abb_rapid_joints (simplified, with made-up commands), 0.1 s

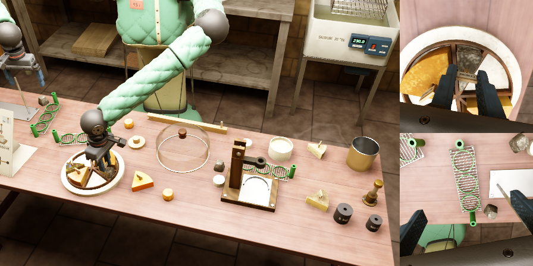R joints -29 123 18 124 107 -62 43, 608 -414 224, 0 0 -100, 0 -100 0, 110. L joints 101 10 -122 76 -71 64 127, 886 -62 76, 0 0 -100, 93 -36 0, 26. Torso joints 576. Base. Camera 1754 325 1093, -72 -4 -69, -6 100 1
T_ROB_R: MoveAbsJ [-28.7,122.8,17.5,124.2,106.7,-62.2,43.3], v10, fine, tool0;
T_ROB_R: g_MoveTo 110.0;
T_ROB_L: MoveAbsJ [101.0,10.3,-122.1,75.5,-70.6,63.9,126.8], v10, fine, tool0;
T_ROB_L: g_MoveTo 25.7;
Set_torso [576.1];
Set_base [0.0,0.0,0.0];

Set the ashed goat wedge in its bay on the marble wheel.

T_ROB_L: MoveAbsJ [100.6,10.2,-122.3,75.4,-71.0,63.4,126.9], v50, fine, tool0;
T_ROB_L: g_MoveTo 24.7;
Set_base [0.0,0.1,0.0];
